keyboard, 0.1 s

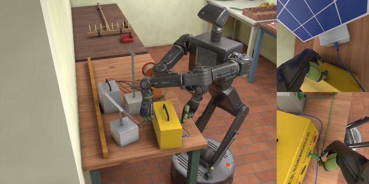R 235 1018 1294, -39 68 -62, -10 64 76, 6, tips 15 32 125, 16 62 126, 7 43 74, -10 40 67, -22 39 60. L 37 955 1245, 39 88 27, 44 -44 78, 17, tips 15 -24 124, 15 -68 125, 6 -44 75, -10 -40 66, -21 -39 60. Base. Camera 1891, -2 53 85, 100 3 0

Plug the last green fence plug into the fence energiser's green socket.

R> x6
